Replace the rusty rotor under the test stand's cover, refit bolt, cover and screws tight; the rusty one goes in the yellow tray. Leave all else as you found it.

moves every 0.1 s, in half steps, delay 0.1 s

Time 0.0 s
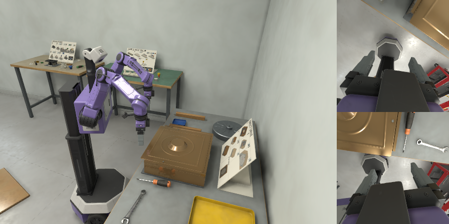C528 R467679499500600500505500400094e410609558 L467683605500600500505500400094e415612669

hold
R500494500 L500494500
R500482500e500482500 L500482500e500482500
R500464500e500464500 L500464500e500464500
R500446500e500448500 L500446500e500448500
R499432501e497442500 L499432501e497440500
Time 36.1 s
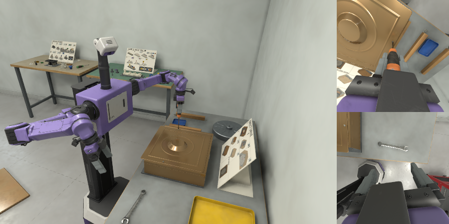C528 R435672440537593499498500400094e336645455 L524679582501600501487499599030e498642660

L500504500500346500500e494478503
L500504500500348500500
L500504500501348501500
L501504501500348503500e494482503
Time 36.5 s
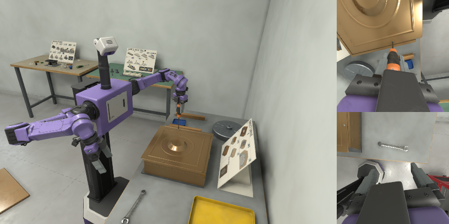C528 R435672440537593499498500400094e335645455 L524679582500600501413500549030e497637660

L501504501500348503500
L500504500499348501500
L500504500501348501500e493480504
L500504500501348501500
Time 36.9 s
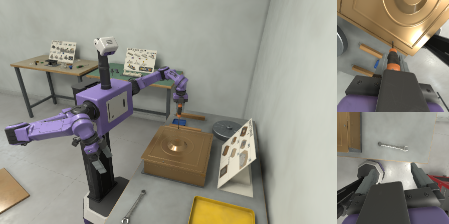C528 R435672440537593499498500400094e335645455 L524679582500600500402500480030e496635661

L500504500500348503500
L500504500499348501500e493482501
L500504500499348501500
L500504500499348501500
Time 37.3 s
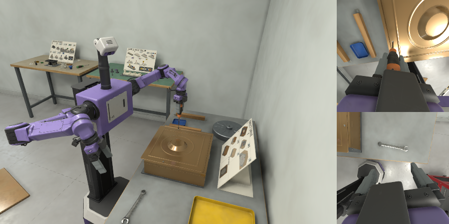C528 R435672440537593499498500400094e336645455 L524679582500600500457500410030e495631661

L500504500499348501500
L500504500499348501500e490474498
L500504500499348501500
L500504500499350501500e490478498
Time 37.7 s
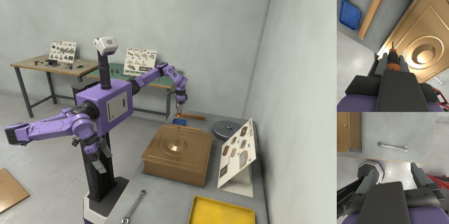C528 R435672440537593499498500400094e336645455 L524679582501600499527499404030e493627661

L500504500499366501500
L500504500499388501500
L500496500499424501500e489472497
L500490500499462501500
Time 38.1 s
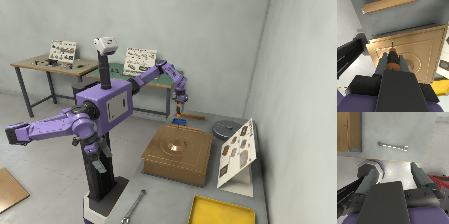C528 R435672440537593499498500400094e336645455 L524679582501600500583499444030e492623660

L500486500499510501500
L500488500500552500500
L500492500500592500500
L500496500500620500500
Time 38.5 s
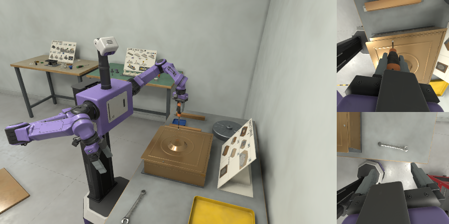C528 R435672440537593499498500400094e335645455 L524677582501600499579499439030e491621660

L500498500500638500500e513530502
L500500500500646500500
L499500501501650499500
L499500501501652499500e513530499
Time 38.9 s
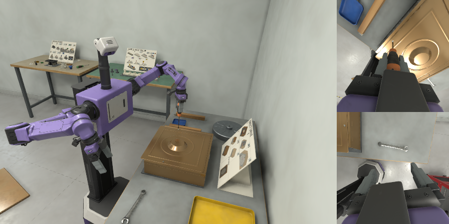C528 R435672440537593499498500400094e335645455 L524677582500600499518499402030e492625661

L499500501501652499500
L500500500500652500500
L501498501500652500500e511526498
L500498500500652500500
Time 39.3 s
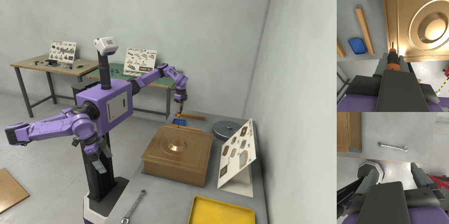C528 R435672440537593499498500400094e336645455 L524677582499600499440499420030e494629661

L500500500501652499500
L500500500501652499500e510522496
L500500500501652499500
L501500501500652500500e510528496
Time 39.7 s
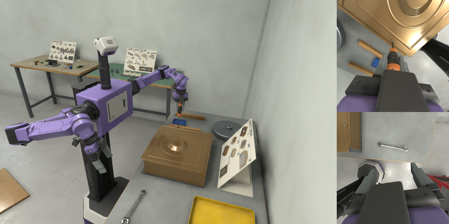C528 R435672440537593499498500400094e336645455 L524677582499600500400499490030e496633660

L501500501500652500500
L500500503500652500500
L500498500501652499500e507524499
L500498500501652499500
